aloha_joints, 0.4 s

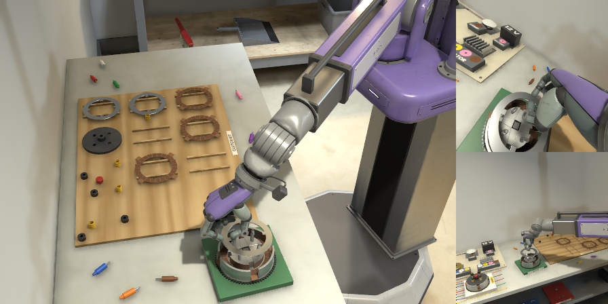R joints -30 85 102 -21 -54 55, 664 322 955, 1 19 -98, 97 -23 -4, 0, tips 18 33 104, 19 60 104, 7 33 70, -8 29 64, -17 31 57. Torso joints 705. Base. Camera 977 974 1847, -32 -67 -67, -90 43 0
[-0.530, 1.484, 0.102, -0.360, -0.945, 0.956, 0.00, 0.018, 0.033, 0.104, 0.019, 0.060, 0.104, 0.007, 0.033, 0.070, -0.008, 0.029, 0.064, -0.017, 0.031, 0.057, 0.705, 0.000, 0.000, 0.000]

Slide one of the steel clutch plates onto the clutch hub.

[-0.523, 1.458, 0.113, -0.330, -0.969, 0.918, 0.00, 0.017, 0.036, 0.102, 0.019, 0.056, 0.102, 0.007, 0.033, 0.070, -0.009, 0.029, 0.063, -0.017, 0.031, 0.057, 0.705, 0.000, 0.000, 0.000]
